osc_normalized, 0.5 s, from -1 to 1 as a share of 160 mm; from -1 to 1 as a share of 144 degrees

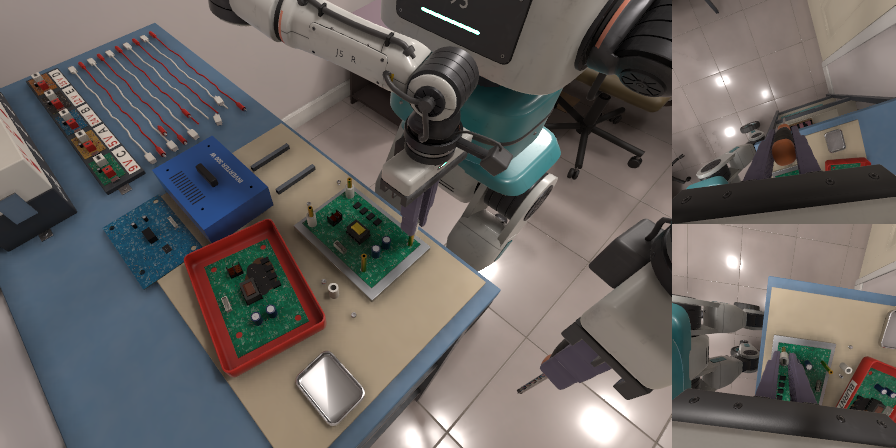R 298 103 96, 0 0 -100, 100 0 0, 16. L 406 362 253, 0 0 -100, 98 -18 0, 29. Base. Camera 615 302 614, -35 -45 -82, -74 67 -5

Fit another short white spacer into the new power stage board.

[-0.001, 0.001, -0.114, 0.000, 0.000, 0.000, 1.00, 0.000, 0.000, 0.000, 0.000, 0.000, 0.000, 1.00, 0.000, 0.000, 0.000]
